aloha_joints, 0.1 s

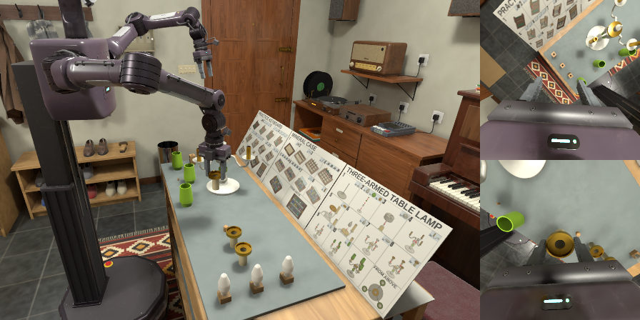R joints 97 38 -118 89 -66 6 85, 521 -215 208, 1 0 -100, 83 -56 0, 54. L joints 143 54 -132 88 -82 29 86, 530 362 491, 18 -11 -98, -53 -85 0, 70. Torso joints 879. Base. Camera 450 -1202 714, 15 90 -41, 99 -16 1
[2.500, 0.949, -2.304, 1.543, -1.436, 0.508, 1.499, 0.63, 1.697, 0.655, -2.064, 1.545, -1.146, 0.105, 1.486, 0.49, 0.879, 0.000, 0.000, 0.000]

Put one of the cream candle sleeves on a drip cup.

[2.501, 0.947, -2.304, 1.541, -1.438, 0.510, 1.497, 0.63, 1.760, 0.601, -2.033, 1.623, -1.202, 0.135, 1.607, 0.40, 0.878, 0.000, 0.000, 0.000]
